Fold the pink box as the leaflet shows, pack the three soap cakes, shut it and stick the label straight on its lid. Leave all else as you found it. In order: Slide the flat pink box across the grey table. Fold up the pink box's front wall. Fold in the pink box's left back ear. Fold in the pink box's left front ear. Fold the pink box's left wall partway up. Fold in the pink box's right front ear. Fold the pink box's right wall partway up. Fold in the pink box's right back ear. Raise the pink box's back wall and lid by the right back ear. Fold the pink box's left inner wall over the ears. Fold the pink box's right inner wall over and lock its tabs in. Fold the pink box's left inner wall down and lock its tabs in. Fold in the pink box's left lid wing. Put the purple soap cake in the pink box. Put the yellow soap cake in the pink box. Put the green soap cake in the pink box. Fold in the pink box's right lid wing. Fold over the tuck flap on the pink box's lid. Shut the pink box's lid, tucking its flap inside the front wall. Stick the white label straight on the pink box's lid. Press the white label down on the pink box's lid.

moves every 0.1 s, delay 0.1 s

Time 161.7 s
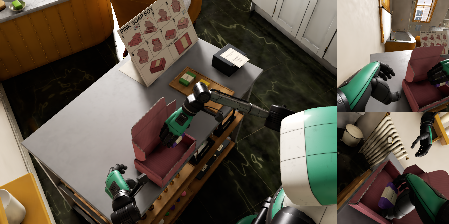C554 R505767415479596517439500421073t515502625i521590625m504590626r487584621l473583611e605751426 L470744368532576556580510441046t515484625i521422625m504422626r488422622l473420609e516758271

R496535494
R499534498
R500528501
R501522500
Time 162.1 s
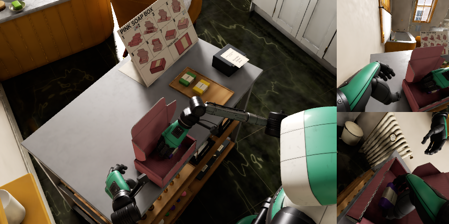C554 R504781414478596517439500421073t515502625i521590625m504590626r487584621l473583611e607755423 L470744368532576556580510441046t515484625i521422625m504422626r488422622l473420609e516759271

R501514500
R501507500
R500502501
hold
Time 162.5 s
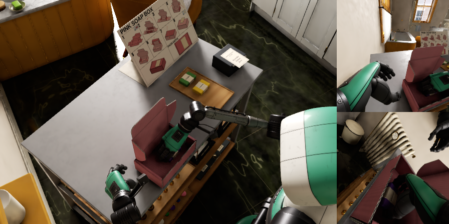C554 R504785414478596517439500421073t515502625i521590625m504590626r487584621l473584611e608756422 L470744368532576556580510441046t515484625i521422625m504422626r488422622l473420609e516759271

hold
Rt500514500i500492500m500495499l500500499
Rt500505500i500497500m500498500l500501500
Rt500499500i500501500m500501500r500501500l500501500
Rt500499500i500501500m500501500r500502500l499503499
Rt500498500i500502500m500502500r500503500l500503499
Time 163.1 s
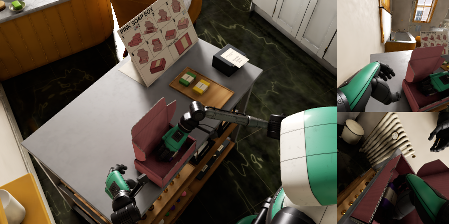C554 R504786414478596517439500421076t515500624i521591625m504591626r487584621l473584611e608757422 L470744368532576556580510441046t515484625i521422625m504422626r488422622l473420609e516759271

Rt500498500i500502500m500503500r500504500l500503499
Rt500497500i500504500m500504500r500505500l499506499
Rt500499500i500503500m500503500r500503500
Ri500504500m500503500r500506500l499509497
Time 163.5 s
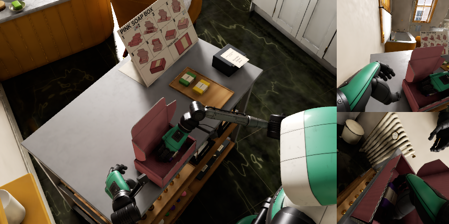C554 R504786414478596517439500421083t515497624i521595625m504595626r487589621l473587610e608757422 L470744368532576556580510441046t515484625i521422625m504422626r488422622l473420609e516759271

Ri500502500r500508500l500509497
Rl500508497
R500499499
R500495499t500499500l500502499
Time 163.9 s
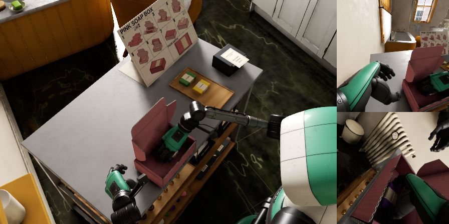C554 R504786414478596517439500421084t515498624i521597625m504597626r487597621l472596607e608757422 L470744368532576556580510441046t515484625i521422625m504422626r488422622l473420609e516759271

R500477500
R500458500
R501453500l500501500
R501459500
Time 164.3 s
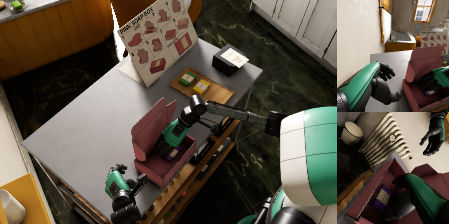C554 R504771414478596517439500421085t515497624i521597625m504597626r487597621l472597606e605753425 L470744368532576556580510441046t515484625i521422625m504422626r488422622l473420609e516758271

R500475500
hold
hold
R501500500
R502499501t500503500i500496500m500498500r500497500l500497501
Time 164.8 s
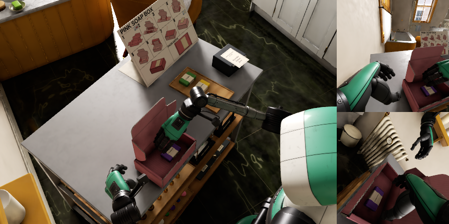C554 R504765414478596517439500421085t515497624i521597625m504597626r487597621l472596606e603751426 L470744368532576556580510441046t515484625i521422625m504422626r488422622l473420609e516759271

R508498508t500505500i500494500m500496500r500494500l500495502
R517497517t500505500i500494500m500496500l500495502
R529495529500502500500t500505500i500494500m500495500r500494500
R539493539500504500500t500505500m500495500
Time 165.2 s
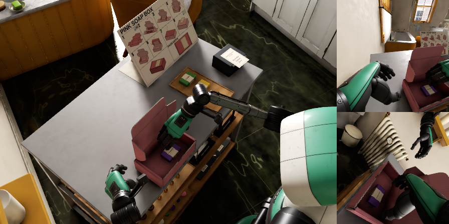C554 R509764419478596517439500421075t515502624i521591625m504593626r487592621l473590609e610750429 L470744368532576556580510441046t515484625i521422625m504422626r488422622l473420609e516759271

R543495546499512500500m500495500
R541498549499520499500t500504500i500497500m500499499
R536500550499526499500t500501500i500499500m500499500
R530502550498530499500
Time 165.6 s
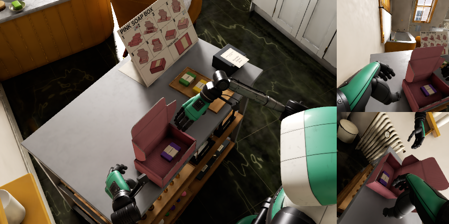C554 R527762439482596520423499436066t515506624i521587625m504588625r487589621l473590609e628749433 L470744368532576556580510441046t515484625i521422625m504422626r488422622l473420609e516759271

R520504549498532500500i500501500
R512505550499532499500
R507505550499532499500
R504505550499533499500
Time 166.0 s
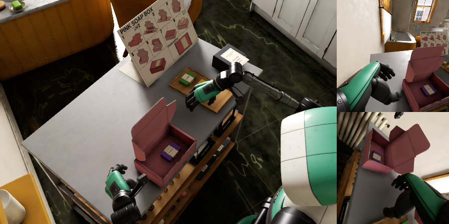C554 R536764460493597523403499478066t515506624i521587625m504588626r487589621l473590609e635748434 L470744368532576556580510441046t515484625i521422625m504422626r488422622l473420609e516759271

R503505550499533500500
R503505550499533500500
R504505550499533500500
R504506548499532499500
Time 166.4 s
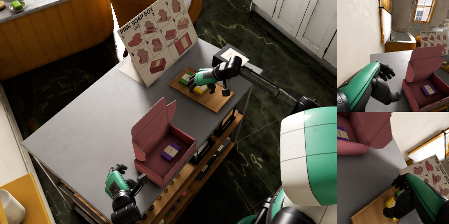C554 R538766479503598522402499521066t515506624i521587625m504588626r487589621l473590609e632748434 L470744368532576556580510441046t515484625i521422625m504422626r488422622l473420609e516759271

R503509542500528499500
R501512532500522500500
R500513519500513500500
R499512507
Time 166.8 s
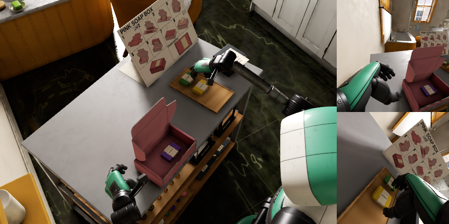C554 R540771498512598516420500560066t515506624i521587625m504588626r487589621l473590609e623747435 L470744368532576556580510441046t515484625i521422625m504422626r488422622l473420609e516759271

R499507501
R500503499501500500500
hold
hold
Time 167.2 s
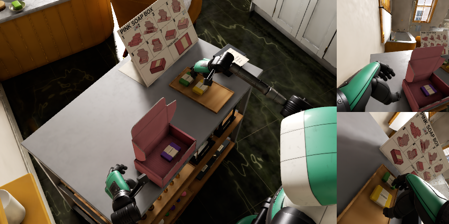C554 R540774499513598516421500562066t515506624i521587625m504588626r487589621l473590609e623747435 L470744368532576556580510441046t515484625i521422625m504422626r488422622l473420609e516759271

R499506500
R499513500
R500519500
R500519500
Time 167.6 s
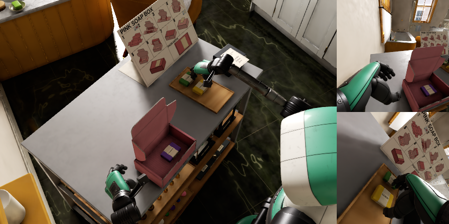C554 R540776499513598516421500562066t515506624i521587625m504588626r487589621l473590609e623748434 L470744368532576556580510441046t515484625i521422625m504422626r488422622l473420609e516759271

R500517499
R500512500
R500506500
hold
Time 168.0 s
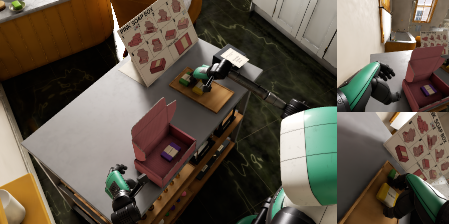C554 R540784499513598516421500562066t515506624i521587625m504588626r487589621l473590609e624750433 L470744368532576556580510441046t515484625i521422625m504422626r488422622l473420609e516759271

hold
Rt500503500i500496500m500497500r500497500l500498500
R501500500t500505500i500494500m500495500r500495500l500496500
Rm500495500r500495500
Rt500505500i500495500m500495500r500495500l499500499
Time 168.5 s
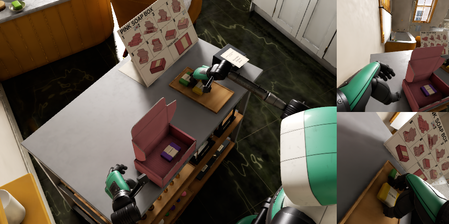C554 R540784499513598517421500562059t515509624i521583625m504585626r487585621l473585610e624750433 L470744368532576556580510441046t515484625i521422625m504422626r488422622l473420609e516759271

Rt500504500i500495500m500495500r500495500l499502499
Rt500504500i500495500m500495500r500495500l499503498
Rt500504500i500495500m500495500r500495500l499508498
Rt500504500i500495500m500494500r500495500
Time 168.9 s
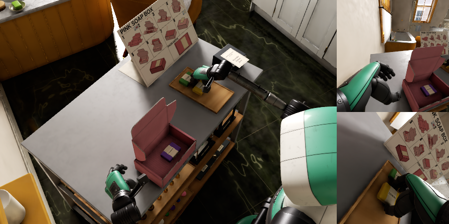C554 R540784499513598517421500562050t515514624i521578625m504579626r487580621l473582611e624750433 L470744368532576556580510441046t515484625i521422625m504422626r488422622l473420609e516759271

Rt500499500i500501500m500494500r500495500
Rt500503500i500499500m500499500r500494500
Rt500510499i500496500m500499499
Rt501518498i500492499m500498499
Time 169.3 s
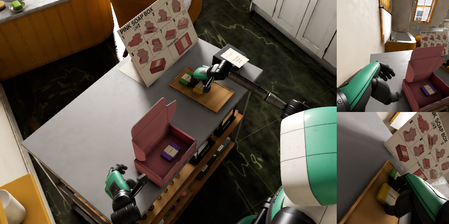C554 R540784499513598517421500562048t515513625i521576625m504576626r487574621l472590609e624750433 L470744368532576556580510441046t515484625i521422625m504422626r488422622l473420609e516759271

Rt501519497i500492499m500496499l500499500
Rt500519497i499490499m500494499
Ri499490498
Rl500498500
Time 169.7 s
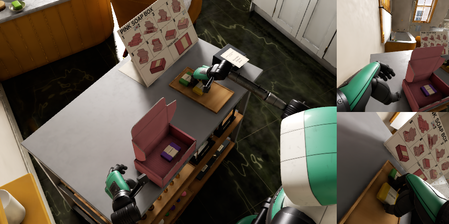C554 R540784499513598517421500562045t516516625i521576625m504576626r487574622l472589609e624750433 L470744368532576556580510441046t515484625i521422625m504422626r488422622l473420609e516759271

hold
R500499500
R500496500
R500484500l500498500
R500470500
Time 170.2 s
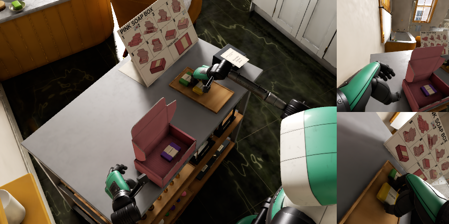C554 R540783499513598516421500562045t516516625i521576625m504576626r487573622l472587609e624750433 L470744368532576556580510441046t515484625i521422625m504422626r488422622l473420609e516759271

R500464500
R500467499
R500480499t499518497l500499500
R500493500
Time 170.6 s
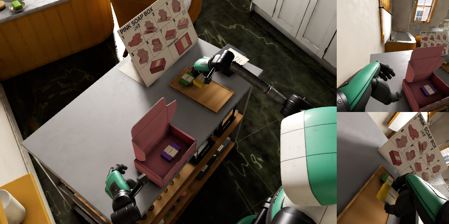C554 R540769499513598517421500562045t516516625i521576625m504576626r487573622l472585609e622746435 L470744368532576556580510441046t515484625i521422625m504422626r488422622l473420609e516758271

hold
Rr501497499l500498500
R500499498
R499498489
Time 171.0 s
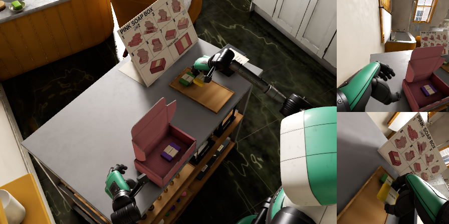C554 R540769499513598516421500562045t515516625i521576625m504576626r487573621l472583609e622746435 L470744368532576556580510441046t515484625i521422625m504422626r488422622l473420609e516759271

R497497477
R494495460r500499500l500499500
R491493446
R489492438
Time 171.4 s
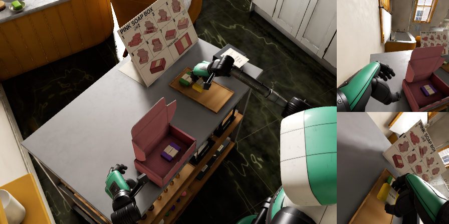C554 R537767483512598517421499562045t515516625i521576625m504576626r488572621l472582609e624750433 L470744368532576556580510441046t515484625i521422625m504422626r488422622l473420609e516759271

R489492436
R489492436l500498500
R487494437499499499500
R481495440
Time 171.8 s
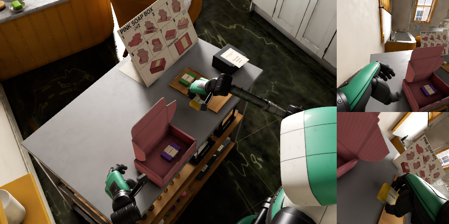C554 R532764456512598517421499561045t514516625i521576625m504576626r488572621l472580609e621755428 L470744368532576556580510441046t515484625i521422625m504422626r488422622l473420609e516759271

R474496443
R467498446t501518497m501494498l500498500
R462500448
R460500449
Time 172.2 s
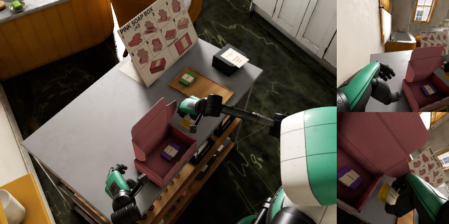C554 R521764436513598517421500561045t515516625i521576625m504576626r488572621l472579609e610757423 L470744368532576556580510441046t515484625i521422625m504422626r488422622l473420609e516758271

R460500449e458493480
R460500449i500490499l501498500e460483489
R461500450e462473497
R463503453e464474492
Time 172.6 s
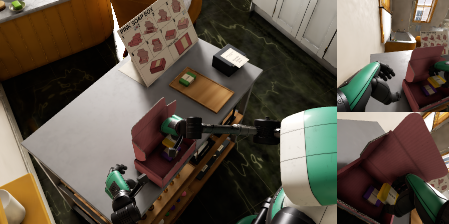C554 R501764411513598517421500561045t515516624i521576626m504576626r488572621l473577609e588750415 L470744368532576556580510441046t515484625i521422625m504422626r488422622l473420609e516759271

R467507458e469484481
R476518469e482497480
R487528482
R495533494
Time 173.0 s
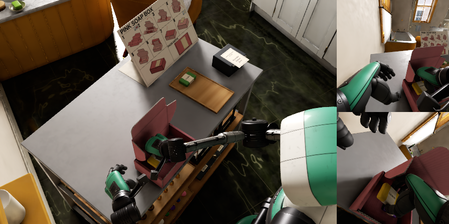C554 R491769398513598517421500561045t515516624i521576626m504576626r488572621l473576609e579746409 L470744368532576556580510441046t515484625i521422625m504422626r488422622l473420609e516758271

R499533499
R500528501
R501521500
R500513500t502518497m500493498l500499500
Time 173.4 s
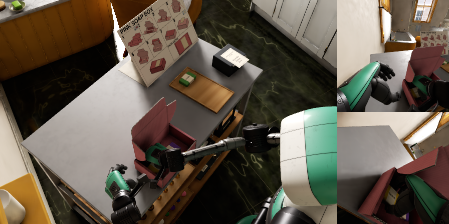C554 R490783398513598517421500561045t515516624i521576626m504576626r488572621l473576609e582751406 L470744368532576556580510441046t515484625i521422625m504422626r488422622l473420609e516759271

R500507500
R500502499
hold
R501501500i500489498r500501501l500499500
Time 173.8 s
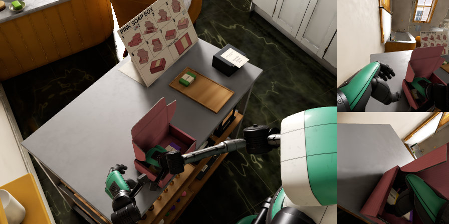C554 R490785398513598517421500561045t516516625i521576626m504576626r488572621l473575609e582751406 L470744368532576556580510441046t515484625i521422625m504422626r488422622l473420609e516758271

hold
Rt501514498i500492499m500495499
Rt500505500i500497500m500498500r500500501
Rt500499500i500501500m500501500r500501500l500501500
Rt500499500i500501500m500501500l500502500
Rt500498500i500502500m500502500r500503500l500503500
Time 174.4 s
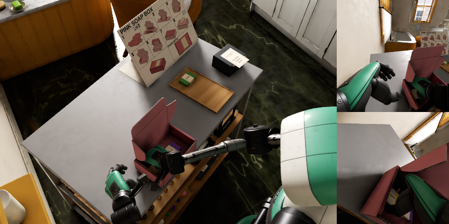C554 R490785398513598517421499561047t515515625i522577626m504577626r488572621l473575609e582751406 L470744368532576556580510441046t515484625i521422625m504422626r488422622l473420609e516759271

Rt500498500i500502500m500502500r500504500l500504500
Rt500495500i500506500m500506500r500509501l500508500
Rt500491499i499510499m500510499r500515501l501511500
Rt500493499l501508500
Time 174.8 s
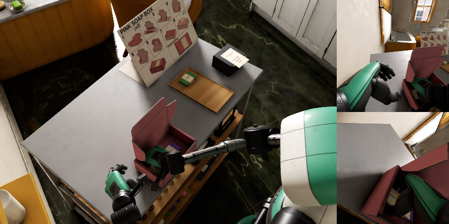C554 R490785398513598517421500561053t515512625i522580626m504580626r488576621l473580609e582752406 L470744368532576556580510441046t515484625i521422625m504422626r488422622l473420609e516759271

Rt500496500m500505499
Ri500501500r500502500l500501500
hold
Rl499502500
R500497500
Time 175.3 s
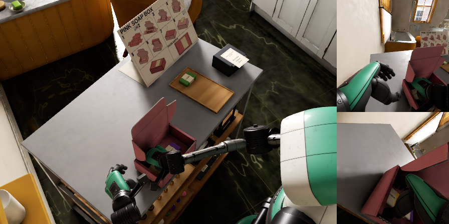C554 R490785398513598517421500561068t515505625i521588625m504588625r488589622l473589609e582752406 L470744368532576556580510441046t515484625i521422625m504422626r488422622l473420609e516759271

R500492500
R500477500
R502463502
R508459510e498488513
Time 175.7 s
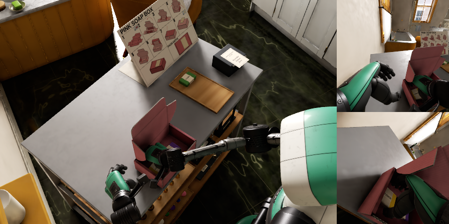C554 R491776398512598517421500561068t515505625i521588625m504588625r488589622l472590609e581749407 L470744368532576556580510441046t515484625i521422625m504422626r488422622l473420609e516758271

R517464521e507491521
R528477536e521496531
R536489547e534496541
R541495551e543497540
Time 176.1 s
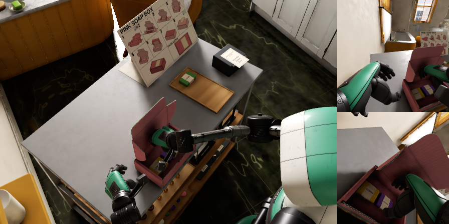C554 R501766412512598517421500561068t515505625i521588625m504588625r488589622l472590609e589747420 L470744368532576556580510441046t515484625i521422625m504422626r488422622l473420609e516759271

R541496552e546499533
R541497551e547499528
R541497551e548496524
R539497552e548493520
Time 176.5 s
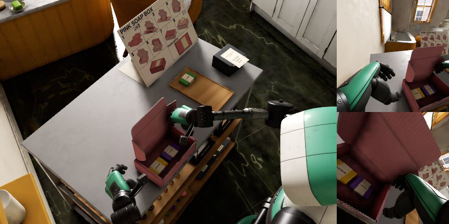C554 R519764434512598517421500561068t515505625i521588625m504588625r488589622l472590609e610746433 L470744368532576556580510441046t515484625i521422625m504422626r488422622l473420609e516759271

R535497553e545490517
R524500556e532492511
R511502560e518494506
R500504563
